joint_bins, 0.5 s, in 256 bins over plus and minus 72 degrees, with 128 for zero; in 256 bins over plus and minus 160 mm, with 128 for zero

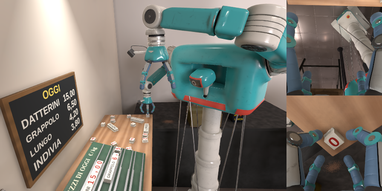R joints -67 46 18 127 -130 63 -52, 12 -508 44, 0 0 -100, -66 -75 0, 52, tips 0 -33 123, 33 0 123, 0 33 123, -33 0 123. L joints 106 23 -67 77 -74 99 -11, 418 -25 432, 0 0 -100, 0 -100 0, 126, tips 0 73 123, 73 0 123, 0 -73 123, -73 0 123. Torso joints 573. Base. Camera 846 372 573, -64 -71 -31, -73 68 -4

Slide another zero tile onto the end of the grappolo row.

134 126 121 120 125 125 127 47 128 141 128 114 128 128 128 114 128 142 128 128 128 128 128 128 128 128 128 255 128 128 128 128 128 128 128 128 128 128 128 128 128 128 128 128
